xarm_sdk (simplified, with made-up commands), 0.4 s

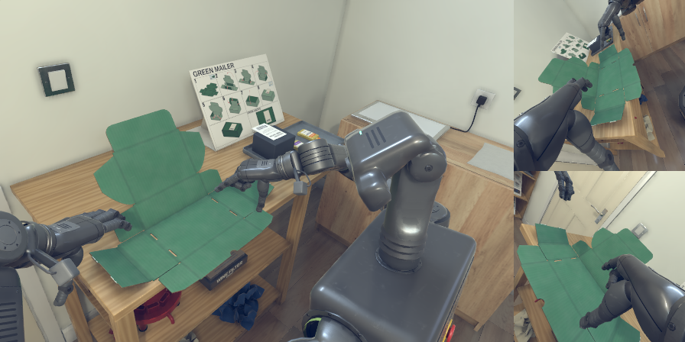R 442 -57 989, 31 16 -94, 79 51 34, 70, tips 17 -11 123, 15 106 124, 6 43 75, -10 40 69, -22 39 61. L 469 296 1011, 5 -16 -98, -32 93 -17, 96, tips 15 36 106, 21 -130 107, 4 -131 108, -13 -131 105, -31 -125 83. Base. Camera 10 451 1531, 50 -66 -56, -75 -65 9
right.set_servo_cartesian([442.1, -56.7, 989.1, 159.8, 1.8, 122.3])
right.set_gripper_position(624)
right.move_thumb(16.9, -11.0, 123.2)
right.move_index(15.0, 105.6, 123.6)
right.move_middle(5.9, 43.3, 75.1)
right.move_ring(-10.0, 39.6, 69.5)
right.move_little(-21.5, 39.1, 61.0)
left.set_servo_cartesian([468.8, 296.0, 1011.1, -170.0, -0.1, -161.1])
left.set_gripper_position(850)
left.move_thumb(15.1, 36.3, 106.1)
left.move_index(21.2, -130.3, 106.6)
left.move_middle(3.8, -130.7, 108.1)
left.move_ring(-12.6, -130.7, 104.5)
left.move_little(-30.8, -125.0, 83.3)
base.move(0.0, 0.0, 0.0)

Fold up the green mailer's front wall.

right.set_servo_cartesian([432.4, -54.2, 962.8, 158.8, 1.3, 111.7])
right.set_gripper_position(386)
right.move_thumb(15.2, 8.0, 117.9)
right.move_index(15.1, 86.7, 119.4)
right.move_middle(5.9, 43.3, 75.0)
right.move_ring(-10.0, 39.8, 65.7)
right.move_little(-21.5, 38.9, 60.3)
left.set_servo_cartesian([494.5, 239.8, 1005.9, -172.4, -1.3, -165.2])
left.move_thumb(15.0, 23.0, 116.6)
left.move_index(21.1, -114.6, 118.2)
left.move_middle(3.9, -114.9, 119.8)
left.move_ring(-12.5, -116.1, 116.0)
left.move_little(-28.1, -113.2, 95.7)
